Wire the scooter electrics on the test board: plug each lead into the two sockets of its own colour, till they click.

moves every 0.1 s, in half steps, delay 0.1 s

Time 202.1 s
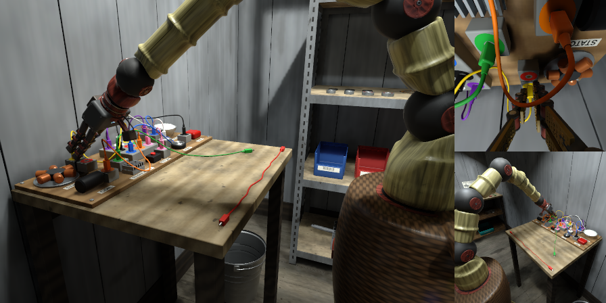C518 R400562437432569527461498408011e531454409

hold
hold
R506516501
R506500501
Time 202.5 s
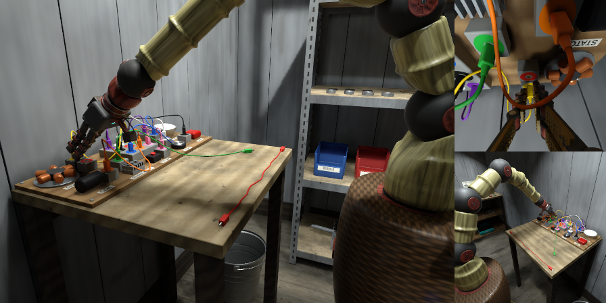C518 R400562437432568527461498408011e531454409

R506496501
hold
hold
R506496501500500500511
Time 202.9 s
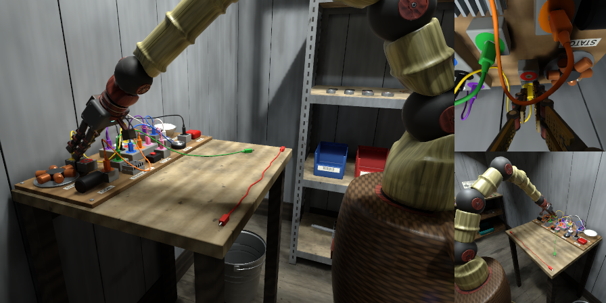C518 R400562437434570527461498408011e531452409

hold
hold
hold
hold
R503496500
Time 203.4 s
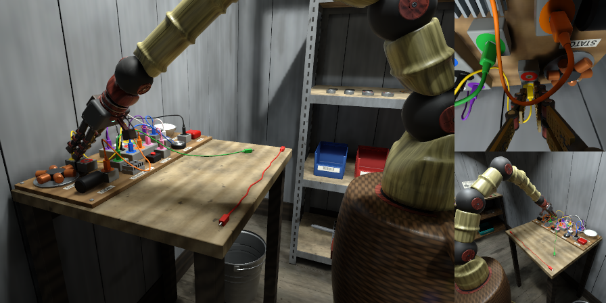C518 R400562437434570527461498408017e531452409

hold
hold
R504494499
R507480499
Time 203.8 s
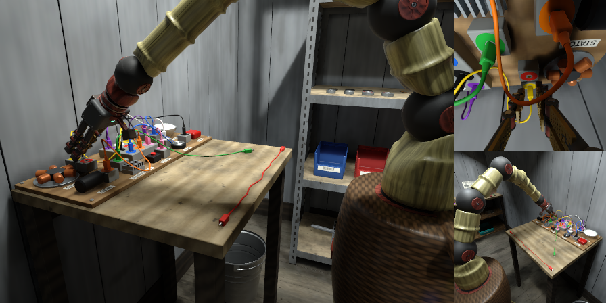C518 R400562437434570527461498408022e531452409

R509462498500500500503
R503436500
R494416505
R491404512
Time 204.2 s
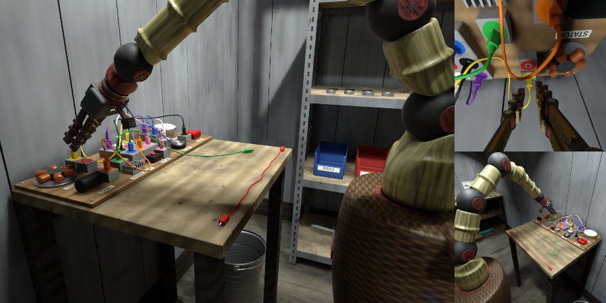C518 R400553437434570527461498408022e533448409

R501408514
R533430520502494493500
R570456524505488486500
R590480531507482479500
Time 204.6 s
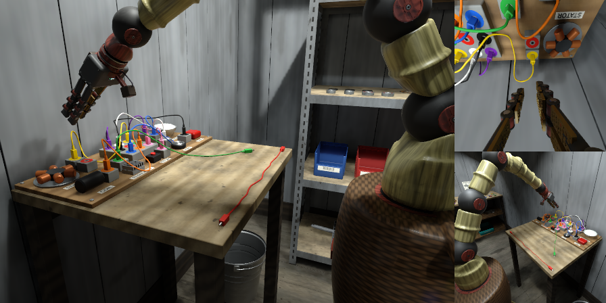C518 R403538440436572526463500407025e540440409

R594492533508480474500
R593498532508478471500
R593498532509476470500
R595498530509476470500
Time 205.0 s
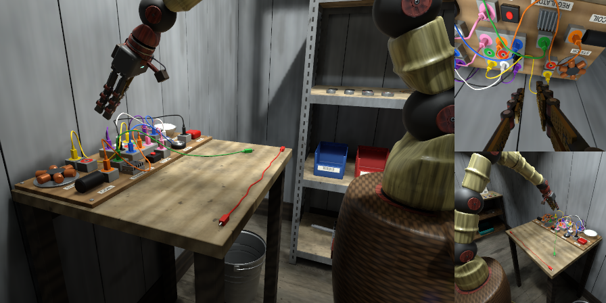C518 R422536446446581521478510403025e551433412

R596498532508476468500
R594498533508476468500
R594498533510476467500
R594498533511476469500
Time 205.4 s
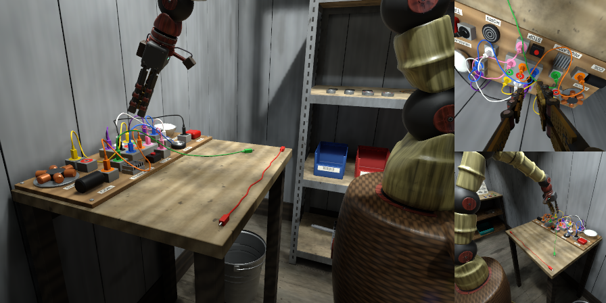C518 R441536452460590518499519402025e559429414

R593500532509476470500
R593502532509476470500
R594508533510476467500
R593514532510476467500
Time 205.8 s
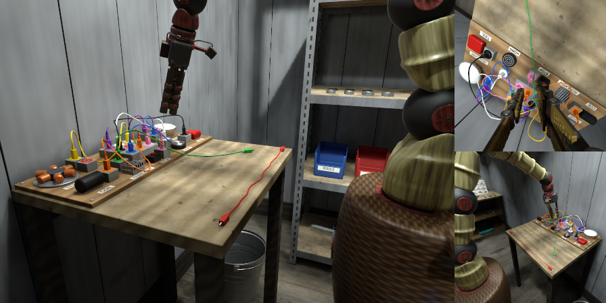C518 R459536458476596518520523405025e565426415

R590518531511478469500
R589524530511478469500
R589524530511476469500
R590526531508476468500
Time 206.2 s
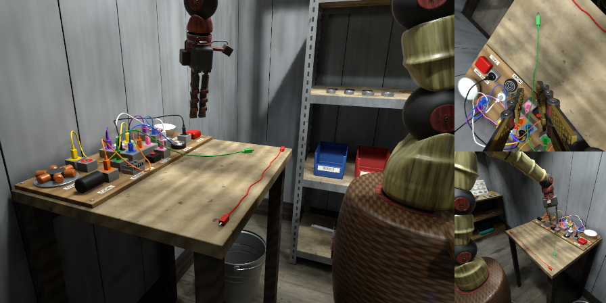C518 R477540464494597522540522411025e569425415

R590524531508476468500
R590526531511476469500e493496508
R591526528511476469500
R591526528511476469500
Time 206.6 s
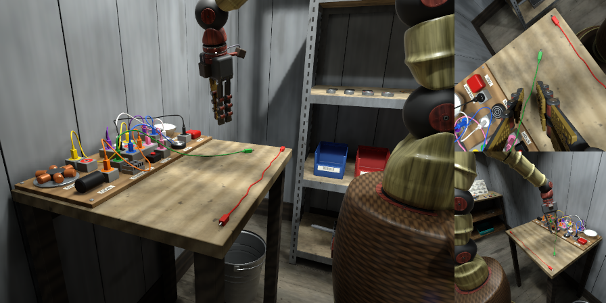C518 R495546469510596528559516421025e570424416

R591528528511476469500
R589526530511476469500
R588526528509476470500
R589526527509476470500
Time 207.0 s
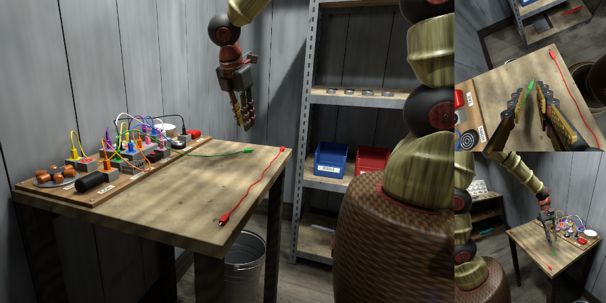C518 R513551475524590536574507434025e571424416

R589528527512476470500
R589532527512476470500
R582534525511476469500
R567536521509476470500
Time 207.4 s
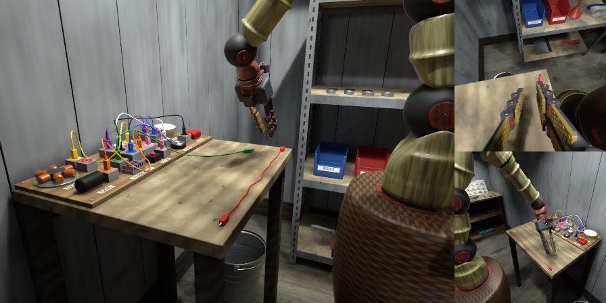C518 R533559480536580548586492449025e570425417

R548536516509476470500
R532530508509480475500
R518520504508484481500
hold
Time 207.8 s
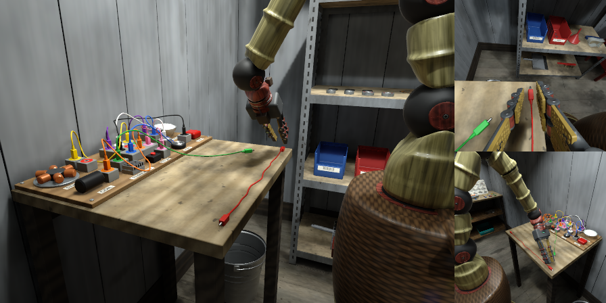C518 R540565482542570558589479461025e563429419

R504500499502496496500
R503498500
hold
hold
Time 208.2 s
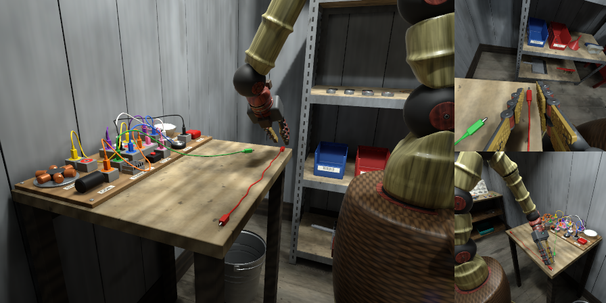C518 R540565482542569559590477462025e562429419

hold
R504510499500502500492
R507522499
R507526499
R503520500
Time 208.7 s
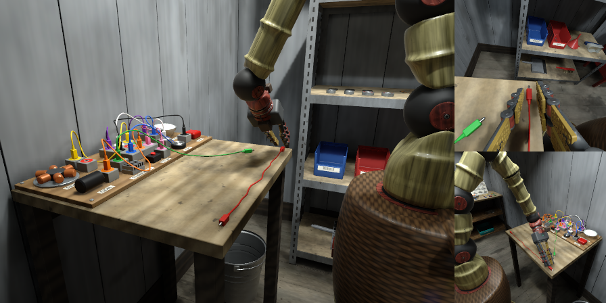C518 R541569482543568559589477461025e560430420

R503516500
R503512500498500501493
hold
R500502500500500503485
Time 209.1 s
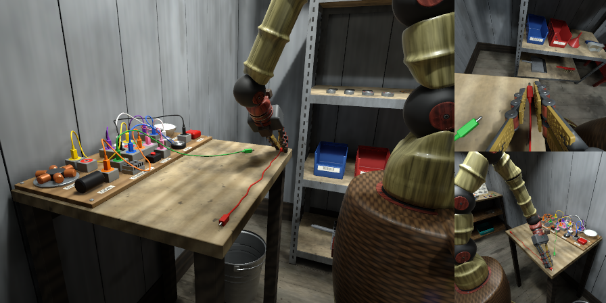C518 R541572482543569559589477461014e557432422

hold
hold
hold
hold
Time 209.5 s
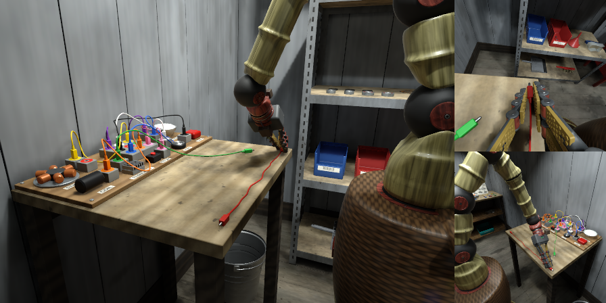C518 R541572482543568559589477461011e557433422

hold
hold
hold
R494488502494500505500
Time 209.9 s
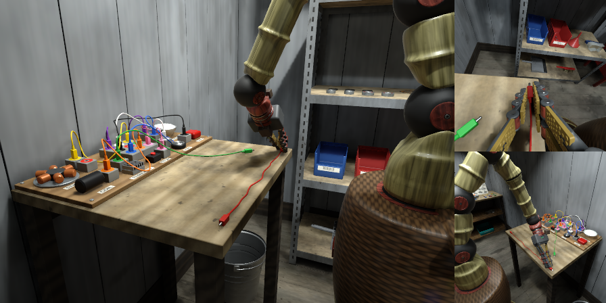C518 R541572482543568559589477461011e557433422

R486468501486502508500
R470440501477502513500
R453416498472504517500
R434414496471504518500
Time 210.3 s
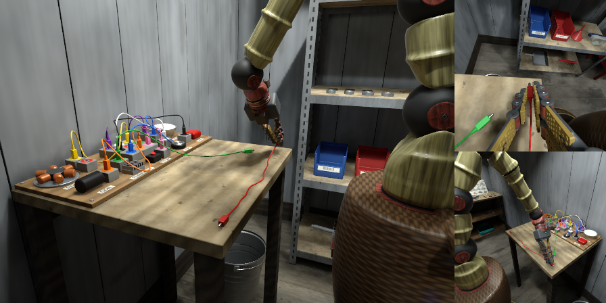C518 R536564482539577550590478463011e564428420

R417426494469504516500
R407438494471504515500
R405440493471504515500
R408442493469504516500
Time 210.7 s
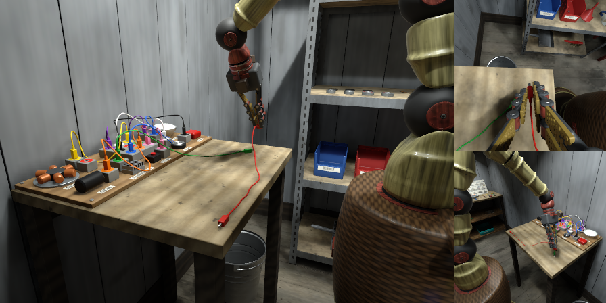C518 R519550481531590532591481464011e571424419

R410442492471504518500
R407446491471504518500
R403450489469504516500
R399464490469504516500
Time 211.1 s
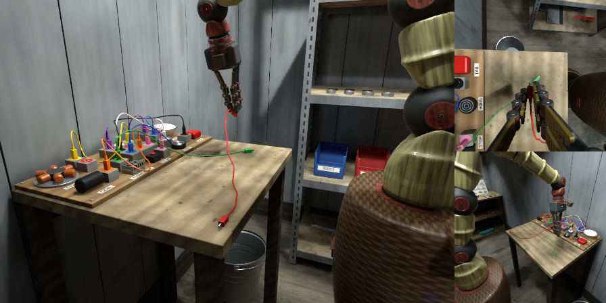C518 R500539479521597512592484464011e568425423

R396476490469504516500
R396486490469504519500
R395490488469504519500
R395494488469504519500
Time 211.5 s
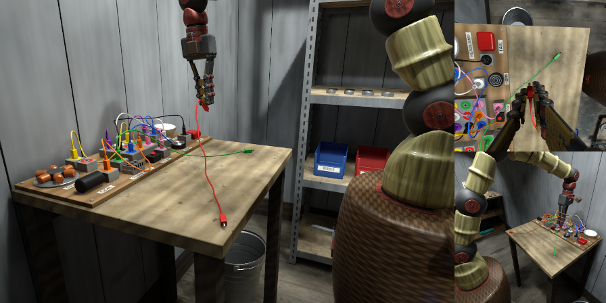C518 R475534477508599488593488465011e555434432

R395496488471504518500
R395496488471504518500
R395494486471504518500
R395496486468506517500
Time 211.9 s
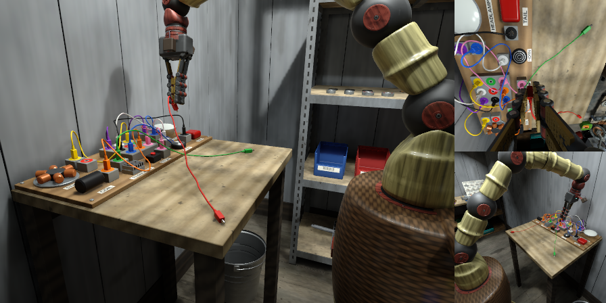C518 R456534475498595470593491464011e546442439

R395500486468506517500
R398514486468504517500
R405530485469504519500
R429564490469506519500
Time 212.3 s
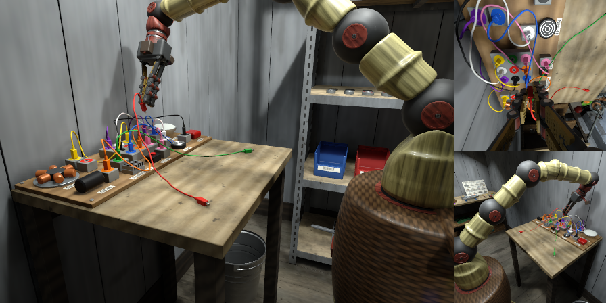C518 R434535473487586451593493464011e533458449

R457590493471506518500
R480594498474506515500
R493576498480504510500
R499552498489502506500
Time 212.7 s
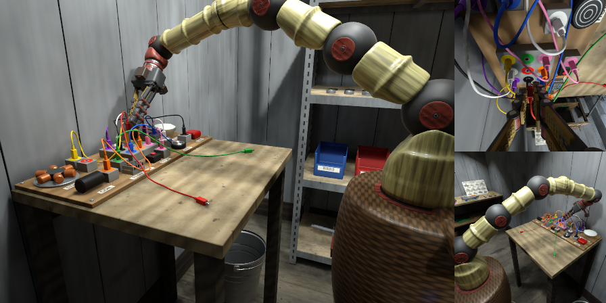C518 R425552472476573436592496461011e526473457

R500532497
hold
R503504498
hold
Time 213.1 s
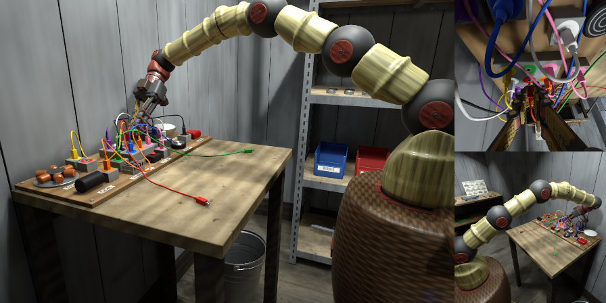C518 R425558472475571434592497461011e525477459

hold
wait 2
R502496496
R501494494
hold
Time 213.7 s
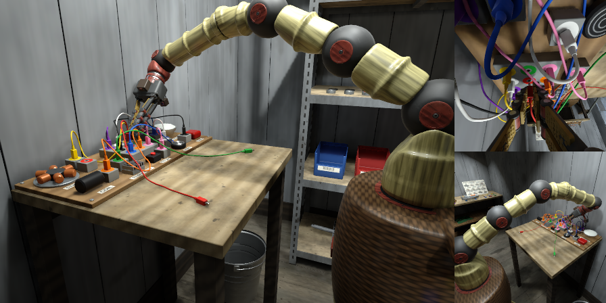C518 R425558472475571434592496461011e525477459

hold
hold
R503504500
R503508500
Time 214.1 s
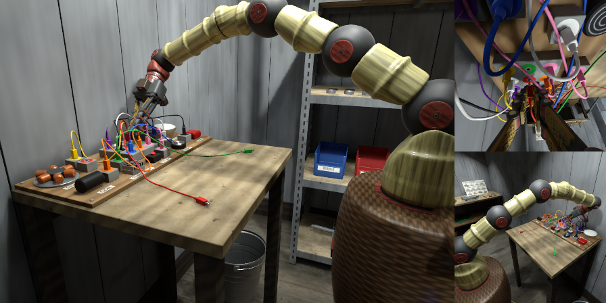C518 R425558472475571434592496461011e525477459

R503512500
R502510499
R503512498
R503516498
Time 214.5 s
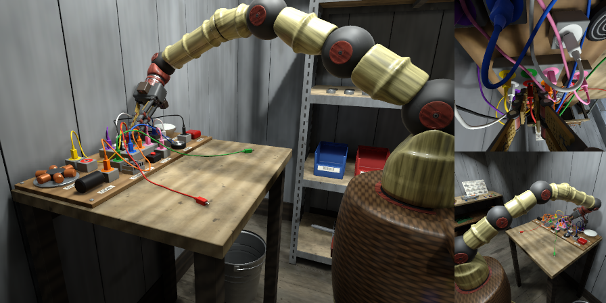C518 R425560472475571434592497461011e524478459

R503524498
R502528499
R500532497
R502534496
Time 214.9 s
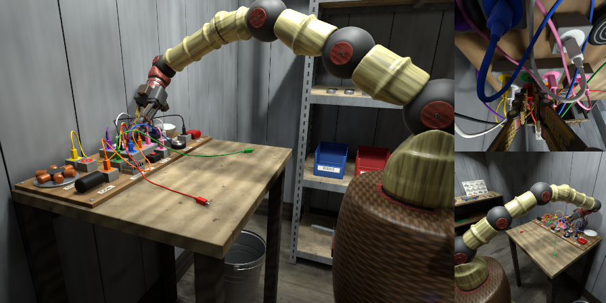C518 R425562472474570434592497461011e524480460

hold
hold
R502516496
R502500496
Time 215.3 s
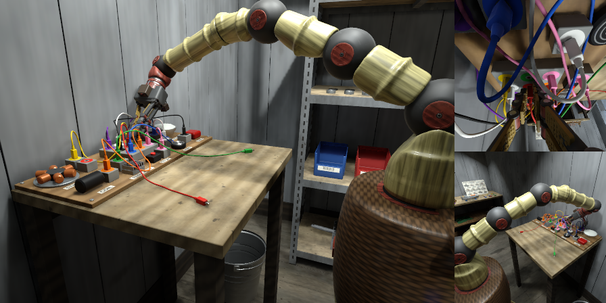C518 R425562472474570433592497461011e523481460

R502496496
hold
hold
R502496496501500502511
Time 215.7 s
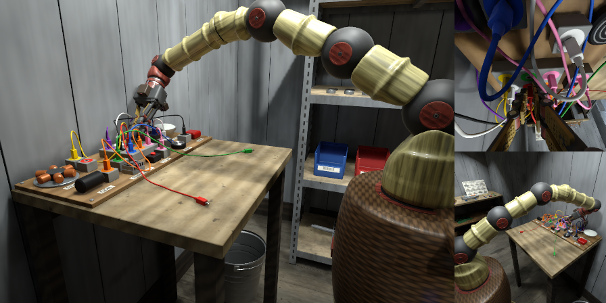C518 R425562472475571434592496461011e524480460

hold
hold
hold
hold
R503496498
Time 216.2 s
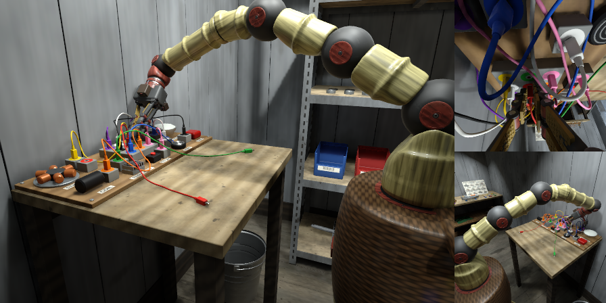C518 R425562472475571434592497461014e524479459

hold
hold
R503490500
R505480504
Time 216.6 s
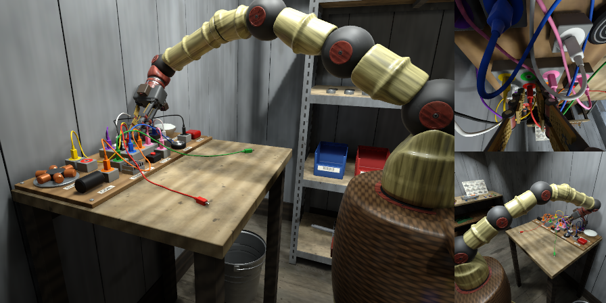C518 R425562472475571434592497461022e524479459

R505462504500502500503
R504444502
R499430493
R495428484
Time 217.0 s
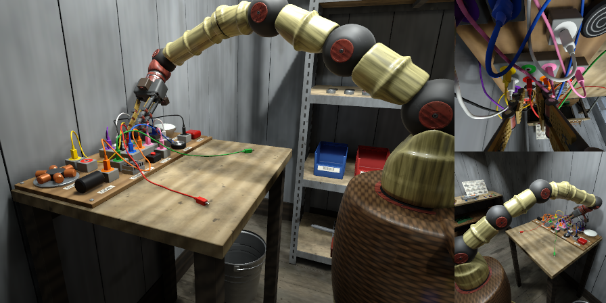C518 R425556473474571434592496460022e525476459

R496430475500502497500
R502432473501506489500
R514440469502512480500
R531456458503518475500
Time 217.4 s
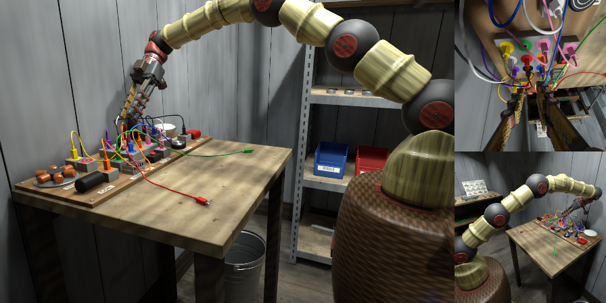C518 R424542469475572435591494458025e527470455

R545476450503522472500
R549486446504524469500
R548494445504524469500
R547498446504522469500
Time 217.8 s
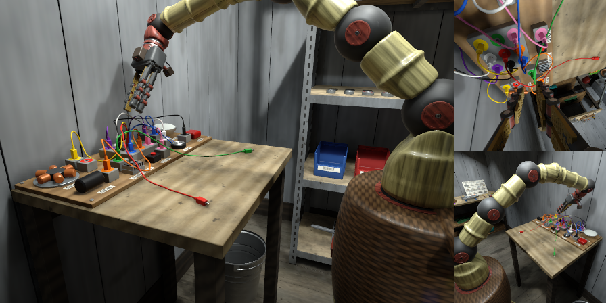C518 R433536458481579441579476443025e534454444

R547498446503522468500
R547498446504522466500
R547498446504522466500
R547498446504522469500
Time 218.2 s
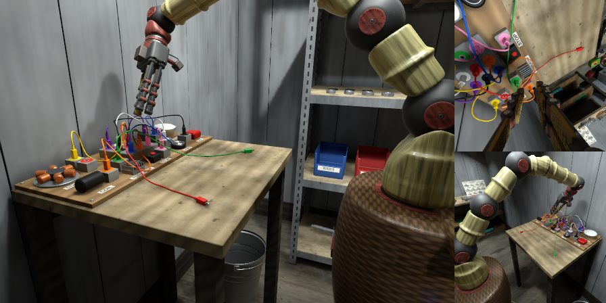C518 R441536448489583445564463432025e538448438

R547502446504522469500
R547506446504522469500
R546514449503522468500
R543518451503522468500
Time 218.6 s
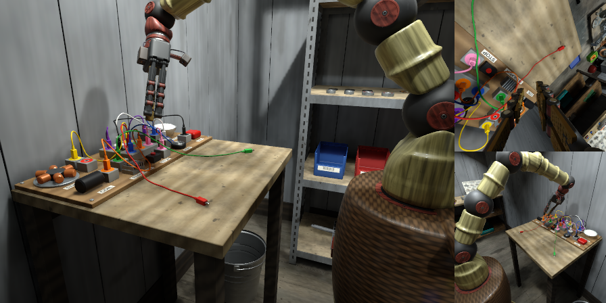C518 R450537437499586449542454422025e541442431

R542524452503522468500
R542524452504524469500
R543526454504524469500
R542526452504522469500
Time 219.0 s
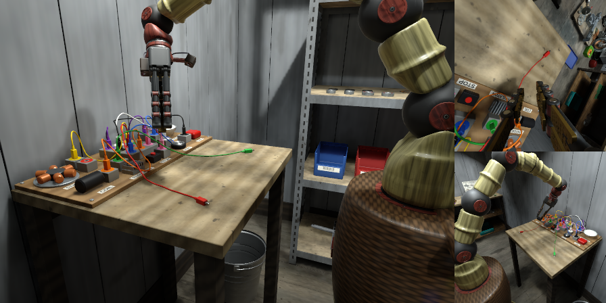C518 R458543427510586450517449416025e542440426

R542526452501522469500
R542526452501522469500
R541526455504524469500
R540528454504524469500
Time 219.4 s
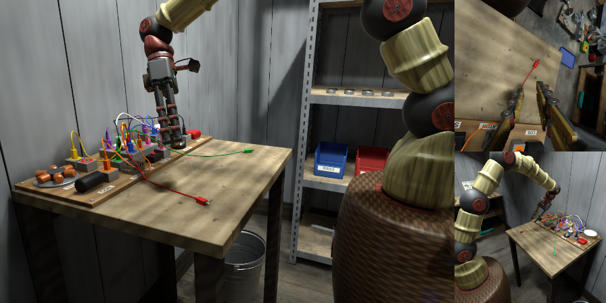C518 R467549417521584450492450414025e541441422

R540528454504522469500
R540528454503522468500
R540530454503522468500
R538536458502524470500
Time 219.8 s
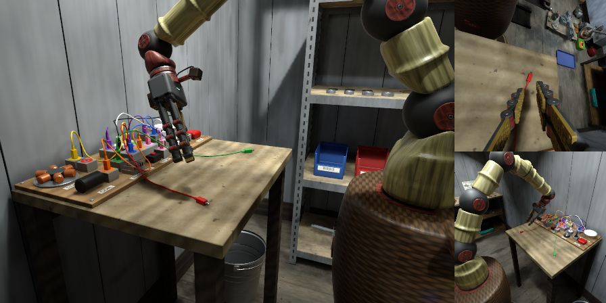C518 R474555407531580448467458415025e538442419

R533538464502524470500
R525534473504524469500
R516526482503520472500
R508518491503516478500
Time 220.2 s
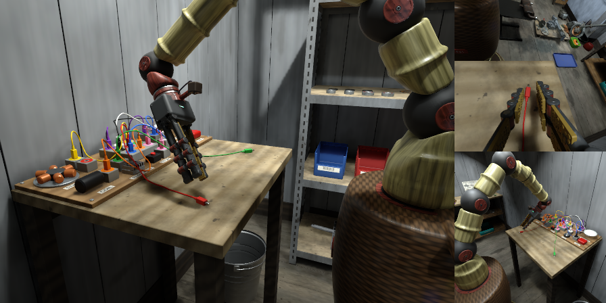C518 R481563399539573444445470422025e533446418

R505508496501512484500
hold
R504498502
hold
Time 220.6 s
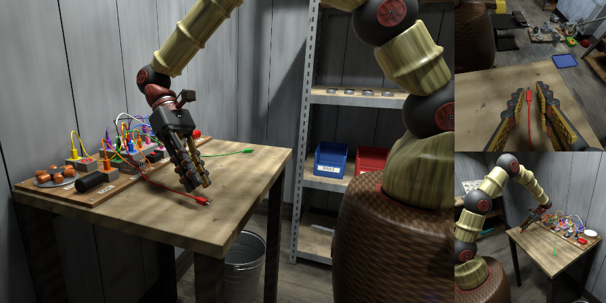C518 R481566397543569441435478427025e530450419

hold
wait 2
R502496503
hold
hold
